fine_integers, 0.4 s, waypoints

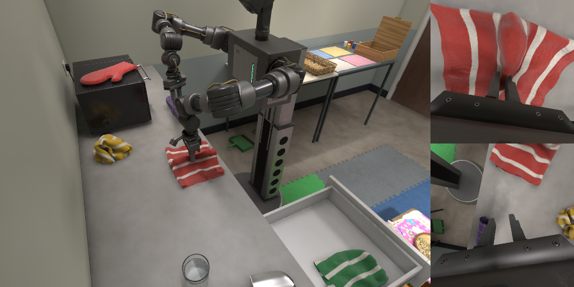R 451 -104 1092, 0 21 -98, 87 49 11, 30. L 487 173 942, 0 1 -100, -4 -100 -1, 12. Camera 766 1015 1739, -33 -70 -63, -90 43 0
45127,-10384,109184,-15123,-26213,-2787,2989,48717,17263,94167,-31330,582,3,1164

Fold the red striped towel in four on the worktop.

45113,-10387,109168,-15124,-26213,-2786,2989,48672,17262,97868,-31317,596,19,738
